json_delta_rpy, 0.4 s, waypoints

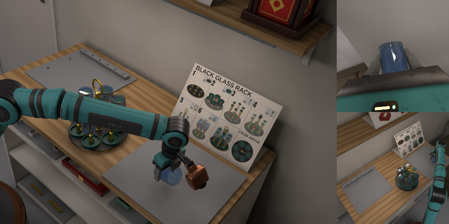R 371 -800 71, 4 10 -99, 92 -39 0, 62. Base. Camera -449 -1083 1064, 73 27 -63, 43 -90 11

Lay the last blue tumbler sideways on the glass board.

{"arm": {"position": {"x": 4.7, "y": 54.9, "z": -23.7}, "rotation": {"roll": 21.2, "pitch": -8.6, "yaw": -1.6}, "grip": 0.48}}
